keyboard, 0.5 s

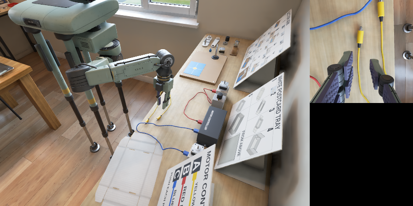R 3 669 690, -7 99 -11, -84 0 55, 26. Base. Camera 750, -4 69 72, 100 5 0

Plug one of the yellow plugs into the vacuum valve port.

> a5 f11 s12 e2
